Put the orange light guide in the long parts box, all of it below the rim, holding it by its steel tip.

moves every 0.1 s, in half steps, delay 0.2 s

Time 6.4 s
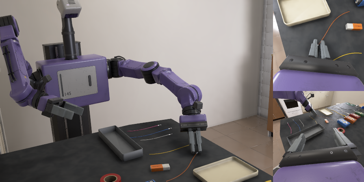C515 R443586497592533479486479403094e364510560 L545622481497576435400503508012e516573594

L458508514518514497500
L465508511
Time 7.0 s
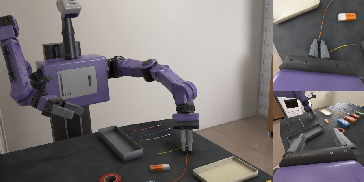C515 R443586497592533479486479403094e364510561 L539623484493582444401503516012e514570594

hold
hold
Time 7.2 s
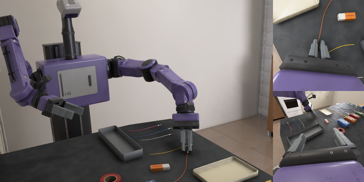C515 R443586497592533479486479403094e364510561 L539623484493582444401503517012e514570594

hold
hold
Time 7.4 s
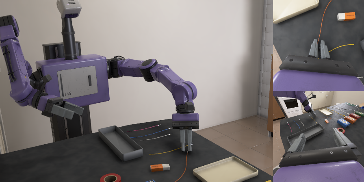C515 R443586497592533479486479403094e364510561 L539623484493582444401503517012e514570594

L496506500502502501488
hold
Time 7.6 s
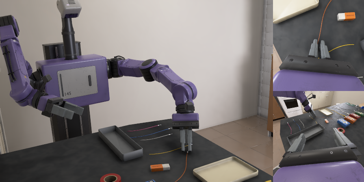C515 R443586497592533479486479403094e364510561 L539623484493582444401503517012e514570594

hold
L496506500502500501500
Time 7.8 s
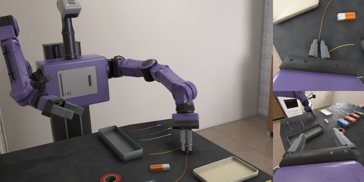C515 R443586497592533479486479403094e364510561 L539623484493582444402503517012e514570593

hold
hold
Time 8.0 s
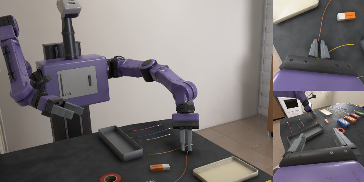C515 R443586497592533479486478403094e364510561 L538623484493583444402503517003e514571593

L500496500
L502480501
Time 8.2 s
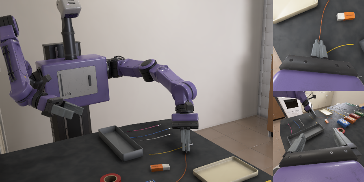C515 R443586497592533479486479403094e364510561 L538623484493583444401503517003e514570593

L497456505500498500500
L484432514500494500500
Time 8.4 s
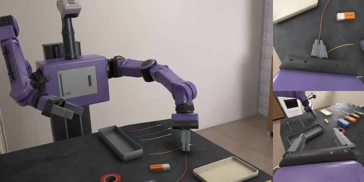C515 R443586496592533479486479403094e364510561 L538622484492583445401502517003e514570593

L459420526502486501500
L434418543503478502500
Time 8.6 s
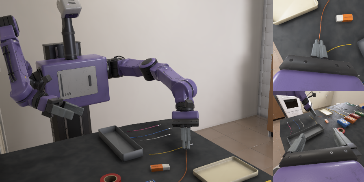C515 R443586496592533479486479403094e364510561 L537618484493583444401503516003e515567595

L408430558503472502500
L392446569505468503500
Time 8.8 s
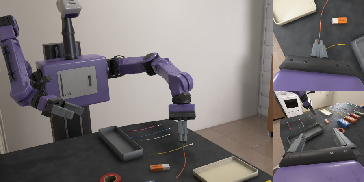C515 R443586497592533480486479403094e364510560 L533611487496583444401502511003e519559600

L383462575505466503500e493392560
L381472578505464503500
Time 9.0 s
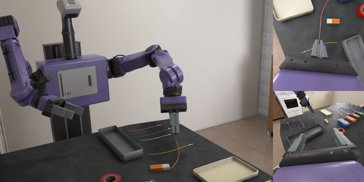C515 R443586497592533480486479403094e364510560 L525606492500583445400502502003e521550606

L380482580503464502500
L377488581503464502500
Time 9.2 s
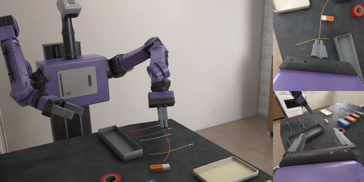C515 R443586497592533480486479403094e364510560 L515603498505584446400501492003e519541610

L377494581503464502500
L377498581503464502500
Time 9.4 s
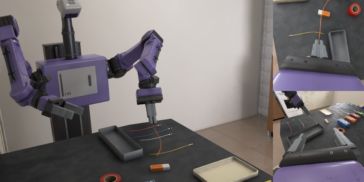C515 R443586497592533480486479403094e364510560 L506602504510584447402501482003e516534613

L380502580504464500500
L378504579504464500500e420438506
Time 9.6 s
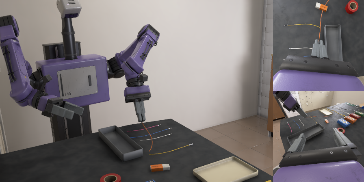C515 R443586497592533480486479403094e364510560 L496601511515584448404500473003e512528615

L385506576504466500500
R500500500 L395508568503470502500
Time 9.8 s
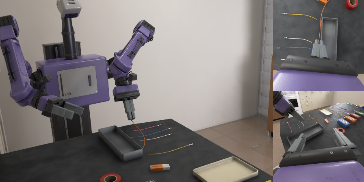C515 R443586497592533479486479403094e364510560 L486601517519585451407500463003e506523616

L414512557502474501500
L434514543502480501500
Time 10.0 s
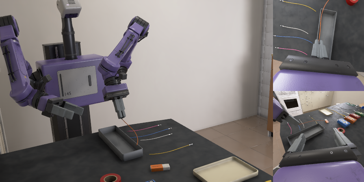C515 R443586497592533479486479403094e364510560 L477602523524585454411500455003e499519616

L456514529
L476508515
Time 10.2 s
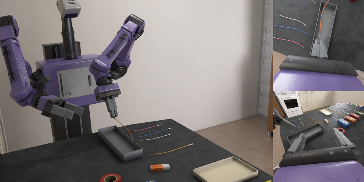C515 R443586497592533479486479403094e364510560 L471603527526585455414500449003e495517615

hold
hold
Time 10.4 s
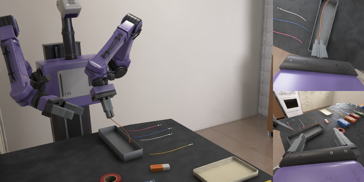C515 R443586496592533479486479403094e364510560 L468604529527586456415500447003e493517615

hold
L499520497500498500500
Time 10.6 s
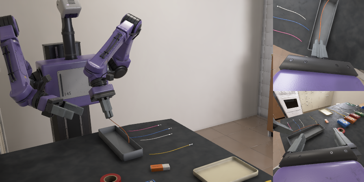C515 R443586496592533479486479403094e364510560 L468604529527586456415500447003e493517615

L500544496500496500500
L503570492
L505582489500496500500e483524456
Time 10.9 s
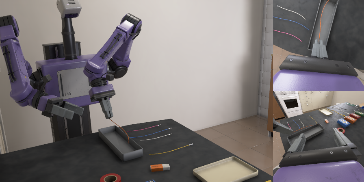C515 R443586497592533479486479403094e364510560 L468606529528586457416500446003e493518613

L505578489e484524459
L504562490
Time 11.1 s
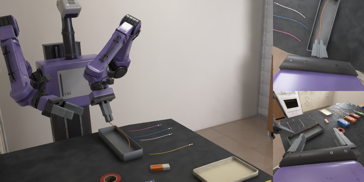C515 R443586497592533479486479403094e364510560 L468611528528586457416500446003e492520610

L502542497
L501524498
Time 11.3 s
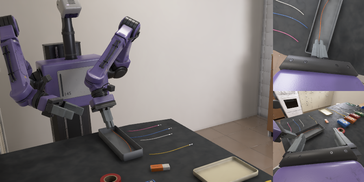C515 R443586496592533479486479403094e364509560 L468617527529586457417500445003e490521606

hold
hold
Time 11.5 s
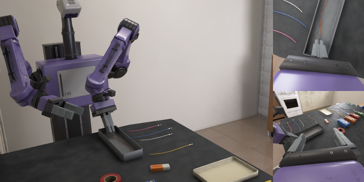C515 R443586496592533479486479403094e364509560 L469621526528586457417500445003e490522605

hold
L500500500
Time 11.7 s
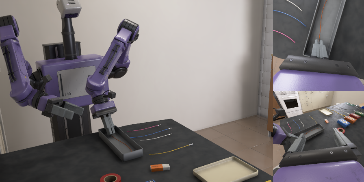C515 R443586497592533479486479403094e364509560 L469622527528586457417500445003e490523605

hold
hold
L500500500500500500515
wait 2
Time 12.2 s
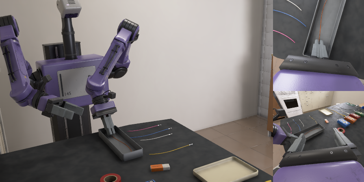C515 R443586496592533479486479403094e364509560 L469622526528586457417500445014e490523605

hold
L499490502
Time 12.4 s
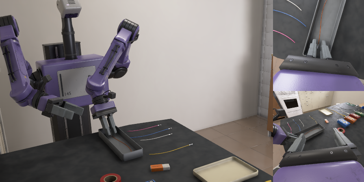C515 R443586496592533479486479403094e364509560 L469622526528586457417500445018e490523605

L498472503
L496446507
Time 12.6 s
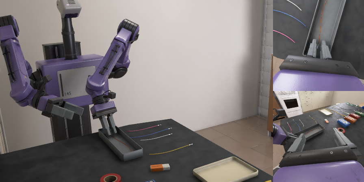C515 R443586496592533479486479403094e364510560 L469622526528586457417500445018e490523605

L491420513
L486402522500500500540
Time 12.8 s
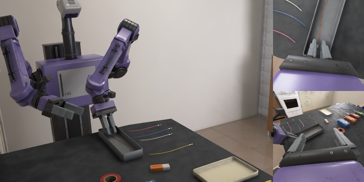C515 R443586496592533479486479403094e364510560 L468619527528586457416500445018e491521607

L482392529500500500540
L480400532500500500540e500464559
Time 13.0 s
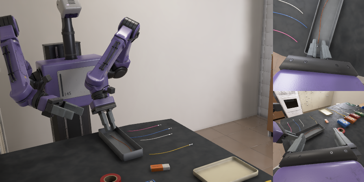C515 R443586496592533479486479403094e364510560 L468613528528586457416500445018e491519611

L480414532500500500538
L484440525
